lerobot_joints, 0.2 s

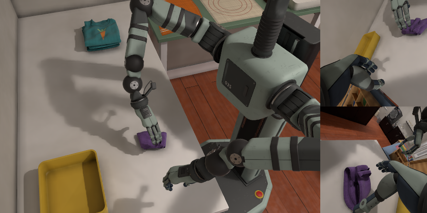R joints 124 41 42 114 21 -25 -100, 422 -107 75, -1 0 -100, 0 100 0, 81, tips 13 -22 97, 17 101 97, 3 101 99, -11 101 95. L joints 141 44 36 122 28 -2 -56, 474 154 137, 1 0 -100, -77 64 -1, 31, tips 12 -18 104, 18 -61 105, 3 -61 106, -11 -61 102. Torso joints 669. Base. Camera 739 476 1001, -34 -55 -76, -85 53 0
{"right_j1.pos": 123.9, "right_j2.pos": 40.5, "right_j3.pos": 42.1, "right_j4.pos": 114.5, "right_j5.pos": 20.8, "right_j6.pos": -24.5, "right_j7.pos": -100.3, "right_grip.pos": 100, "right_thumb_x.pos": 12.6, "right_thumb_y.pos": -22.4, "right_thumb_z.pos": 96.8, "right_index_x.pos": 17.4, "right_index_y.pos": 100.7, "right_index_z.pos": 97.5, "right_middle_x.pos": 3.4, "right_middle_y.pos": 101.0, "right_middle_z.pos": 98.8, "right_ring_x.pos": -10.8, "right_ring_y.pos": 101.3, "right_ring_z.pos": 95.2, "left_j1.pos": 141.0, "left_j2.pos": 43.8, "left_j3.pos": 36.2, "left_j4.pos": 122.2, "left_j5.pos": 27.6, "left_j6.pos": -1.8, "left_j7.pos": -55.8, "left_grip.pos": 39, "left_thumb_x.pos": 12.4, "left_thumb_y.pos": -17.6, "left_thumb_z.pos": 104.5, "left_index_x.pos": 17.6, "left_index_y.pos": -61.5, "left_index_z.pos": 104.9, "left_middle_x.pos": 3.3, "left_middle_y.pos": -61.4, "left_middle_z.pos": 105.5, "left_ring_x.pos": -10.6, "left_ring_y.pos": -61.3, "left_ring_z.pos": 102.4, "t1.pos": 669.5, "forward.pos": 0.0, "left.pos": 0.0, "turn_left.pos": 0.0}

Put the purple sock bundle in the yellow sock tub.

{"right_j1.pos": 122.4, "right_j2.pos": 39.5, "right_j3.pos": 41.3, "right_j4.pos": 113.1, "right_j5.pos": 19.9, "right_j6.pos": -25.6, "right_j7.pos": -103.1, "right_grip.pos": 100, "right_thumb_x.pos": 12.6, "right_thumb_y.pos": -23.0, "right_thumb_z.pos": 96.5, "right_index_x.pos": 17.4, "right_index_y.pos": 100.7, "right_index_z.pos": 97.7, "right_middle_x.pos": 3.4, "right_middle_y.pos": 101.4, "right_middle_z.pos": 99.0, "right_ring_x.pos": -10.8, "right_ring_y.pos": 101.1, "right_ring_z.pos": 95.3, "left_j1.pos": 141.0, "left_j2.pos": 43.9, "left_j3.pos": 36.2, "left_j4.pos": 122.2, "left_j5.pos": 27.6, "left_j6.pos": -1.8, "left_j7.pos": -55.8, "left_grip.pos": 39, "left_thumb_x.pos": 12.4, "left_thumb_y.pos": -17.2, "left_thumb_z.pos": 104.5, "left_index_x.pos": 17.8, "left_index_y.pos": -61.9, "left_index_z.pos": 105.1, "left_middle_x.pos": 3.2, "left_middle_y.pos": -61.4, "left_middle_z.pos": 104.7, "left_ring_x.pos": -10.6, "left_ring_y.pos": -60.6, "left_ring_z.pos": 102.3, "t1.pos": 669.5, "forward.pos": 0.0, "left.pos": -0.1, "turn_left.pos": 0.0}
